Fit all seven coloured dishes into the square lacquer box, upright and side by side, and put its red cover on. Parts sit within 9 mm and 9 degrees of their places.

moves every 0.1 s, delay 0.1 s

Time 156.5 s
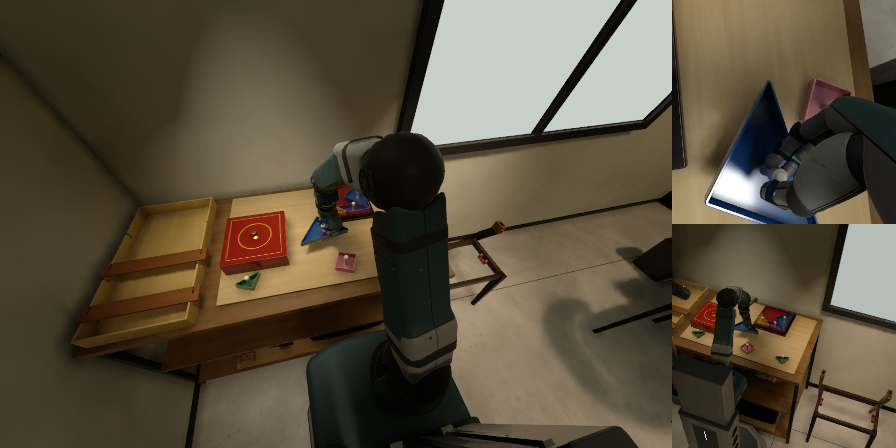C548 R486650383449579533567561458010t515535624i524560626m506560626e517539308

R509497506501478500500
R509498506500477500500
R509499506500476500500
R509499506501476500500
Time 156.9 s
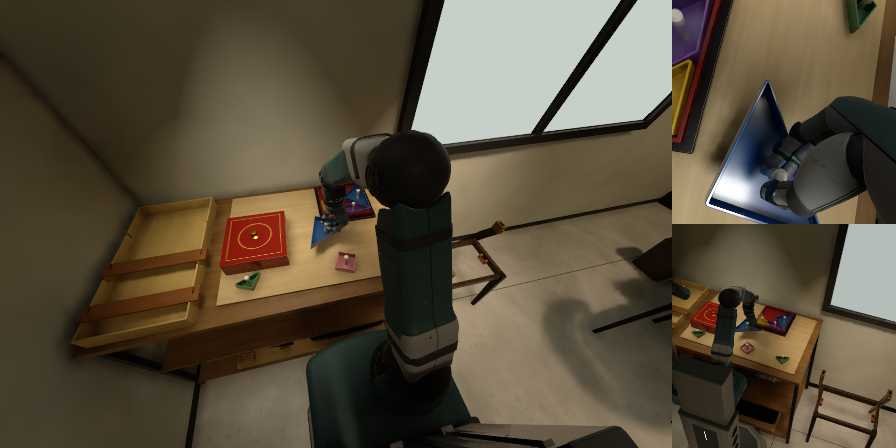C548 R489649385441580514578561483010t515535624i524560626m506560626e519539310

R509499506501475500500
R508499506501475500500
R508500507501475500500
R508500506501475499500
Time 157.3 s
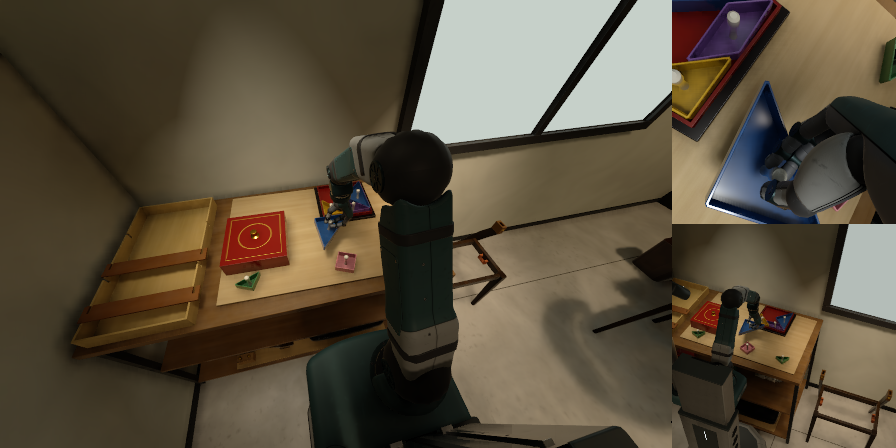C548 R492649387440580494579560512010t515535624i524560626m506560626e521540312

R508499506501475499500
R508499506501475499500
R507500506501474499500
R506500506501475499500
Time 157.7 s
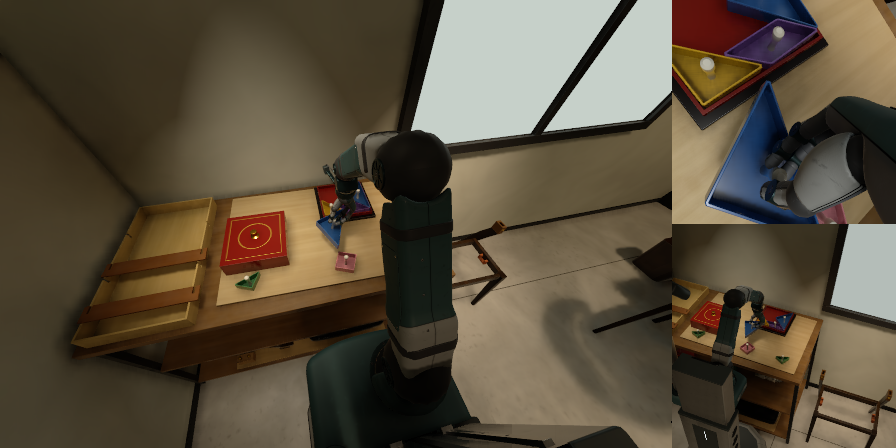C548 R496649389447580473570559540010t515535624i524560626m506560626e522542315

R506500506501475499500
R506499506501475499500
R506499505501475499500
R506499505501475499500
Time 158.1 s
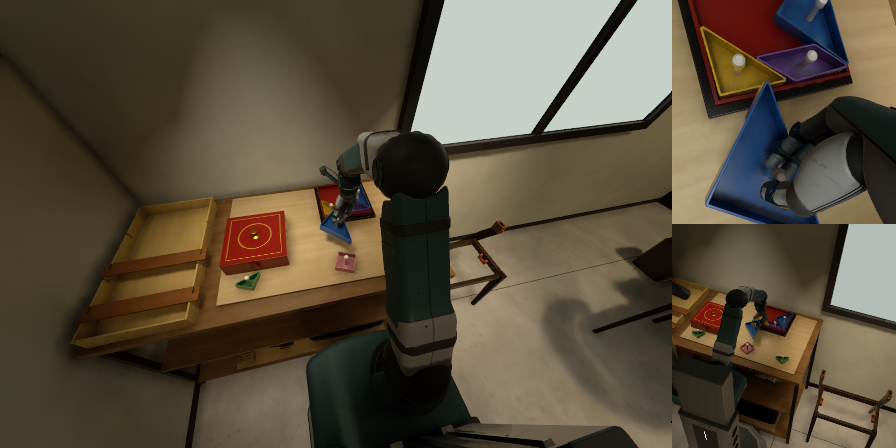C548 R499649390460581457551558563010t515535624i524560626m506560626e522544318

R506499505501475499500
R505499505501475499500
R505500504501474499500
R505500504501474499500
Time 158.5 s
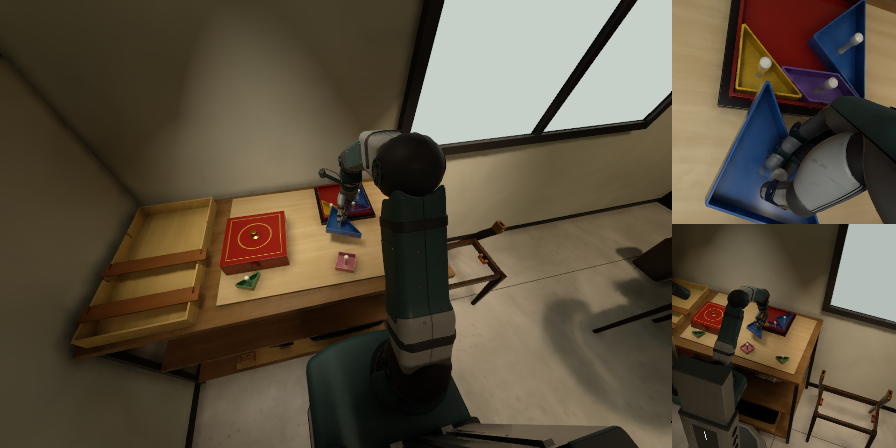C548 R502649392480582447526557578010t515535624i524560626m506560626e523545320

R505499504501475499500
R504499504501475499500
R504500504500475499500
R504500503500476499500
